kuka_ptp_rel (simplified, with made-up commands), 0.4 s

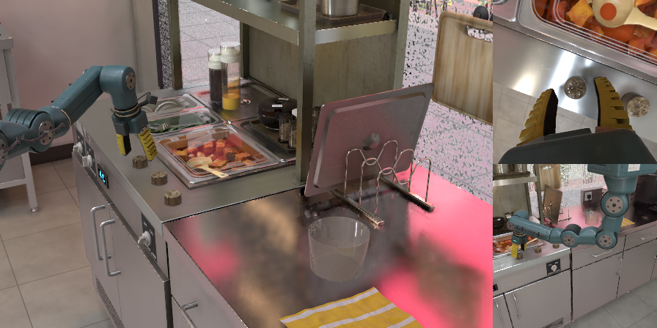R joints -43 7 63 33 -2 -89 7, 430 307 35, 19 14 -97, 58 -82 0, 65. Torso joints 299. Base. Camera -55 -1261 753, 42 81 -42, 89 -46 -1

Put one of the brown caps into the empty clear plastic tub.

PTP_REL {A1 -0.04, A2 0.51, A3 -2.46, A4 -0.89, A5 -0.01, A6 2.85, A7 0.13}
GRIP(64.4)
